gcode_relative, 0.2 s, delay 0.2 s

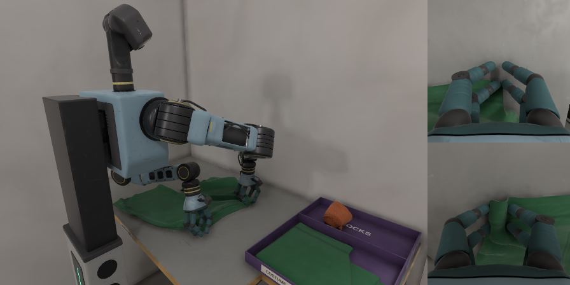R 515 -120 15, -1 1 -100, -97 24 1, 28, tips 18 -23 129, 19 22 129, -19 23 129, -19 -20 129. L 208 -147 22, -9 -34 -94, -100 1 9, 10, tips 19 13 131, 19 -13 131, -19 -4 128, -19 13 131. Base. Camera -283 -747 574, 66 70 -27, 72 -69 -3

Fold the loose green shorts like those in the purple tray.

T1 G91 G1 X-3.0 Y0.1 Z-0.4 A0.0 B0.0 C0.0 S9.1
T1 M100 (thumb) 0.0 -1.6 1.2
T1 M100 (index) 0.0 4.4 3.0
T1 M100 (middle) 0.0 4.0 1.8
T1 M100 (ring) 0.0 -4.5 3.4
T2 G91 G1 X0.0 Y0.0 Z0.0 A0.0 B0.0 C0.0 S9.8
T2 M100 (middle) 0.0 -1.9 0.4
